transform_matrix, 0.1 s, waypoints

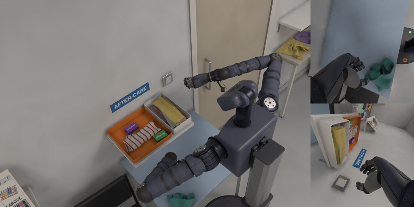R 536 -120 562, 91 3 -40, -4 100 0, 35, tips 15 22 124, 21 72 125, 4 72 125, -13 73 122, -27 74 110. L 283 267 162, -37 36 -85, -62 58 52, 30, tips 15 -25 124, 21 -69 125, 4 -69 125, -13 -70 122, -27 -72 109. Base. Camera -460 776 1763, 60 -37 -71, -63 -77 -13
right matrix: -0.403 -0.036 0.915 0.536 -0.015 0.999 0.032 -0.120 -0.915 -0.001 -0.403 0.562; gripper: 0.035; thumb: 0.015 0.022 0.124; index: 0.021 0.072 0.125; middle: 0.004 0.072 0.125; ring: -0.013 0.073 0.122; little: -0.027 0.074 0.110
left matrix: -0.687 -0.623 -0.375 0.283 -0.727 0.585 0.361 0.267 -0.006 0.520 -0.854 0.162; gripper: 0.030; thumb: 0.015 -0.025 0.124; index: 0.021 -0.069 0.125; middle: 0.004 -0.069 0.125; ring: -0.013 -0.070 0.122; little: -0.027 -0.072 0.109
base: 0.000 0.000 0.000

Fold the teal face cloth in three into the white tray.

right matrix: -0.403 -0.036 0.915 0.536 -0.016 0.999 0.032 -0.119 -0.915 -0.001 -0.403 0.562; middle: 0.004 0.071 0.125; ring: -0.013 0.073 0.121
left matrix: -0.802 -0.504 -0.320 0.269 -0.597 0.675 0.433 0.249 -0.002 0.539 -0.843 0.154; thumb: 0.015 -0.024 0.124
base: -0.001 0.000 0.000
